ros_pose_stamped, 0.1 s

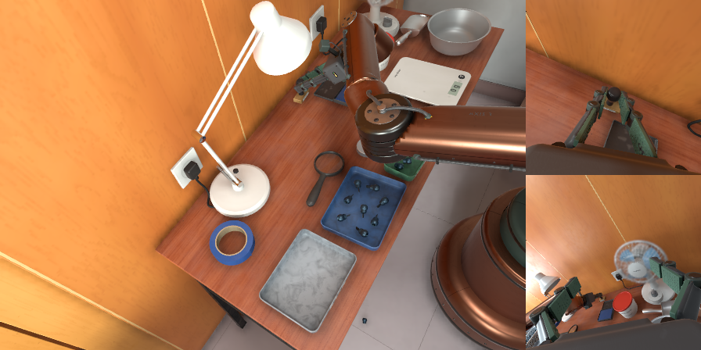R 506 -361 357, 96 26 -7, 22 -92 -31, 138. L 813 46 63, 76 15 -63, 19 -98 1, 27. Camera 308 780 837, 44 -40 -81, -81 -56 -16
right_pose: {position: {x: 0.5063, y: -0.3610, z: 0.3568}, orientation: {x: -0.731, y: 0.021, z: -0.654, w: 0.195}}
right_gripper: {position: 0.1380}
left_pose: {position: {x: 0.8127, y: 0.0461, z: 0.0627}, orientation: {x: -0.898, y: -0.088, z: -0.429, w: 0.039}}
left_gripper: {position: 0.0268}

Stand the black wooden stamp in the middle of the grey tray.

right_pose: {position: {x: 0.5063, y: -0.3609, z: 0.3569}, orientation: {x: -0.731, y: 0.021, z: -0.654, w: 0.195}}
left_pose: {position: {x: 0.8099, y: 0.0452, z: 0.0733}, orientation: {x: -0.898, y: -0.088, z: -0.429, w: 0.039}}
left_gripper: {position: 0.0177}
